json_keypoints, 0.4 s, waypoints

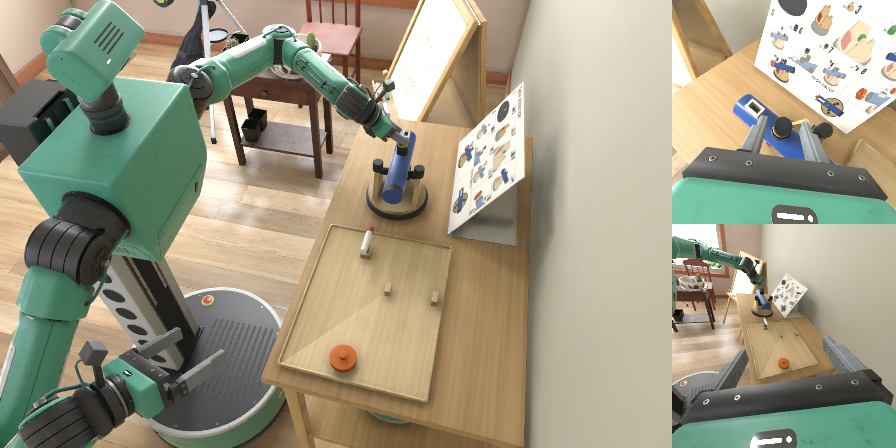R 369 -372 407, 45 84 -30, 87 -34 35, 110. L 588 453 207, 61 35 -71, 50 -87 1, 48. Base. Camera 690 -663 1100, -18 63 -75, 97 23 -4
{"right": {"points": [315.6, -472.7, 442.9, 312.7, -349.8, 383.7, 426.1, -393.6, 429.8]}, "left": {"points": [514.4, 411.7, 292.3, 604.8, 423.8, 207.2, 570.8, 483.0, 206.8]}, "base": [0.0, 0.0, 0.000]}

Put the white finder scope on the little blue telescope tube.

{"right": {"points": [315.0, -472.8, 442.8, 312.2, -349.9, 383.7, 425.5, -393.7, 429.9]}, "left": {"points": [487.6, 361.3, 348.9, 582.8, 366.5, 268.5, 542.8, 419.8, 253.5]}, "base": [0.0, 0.2, 0.000]}
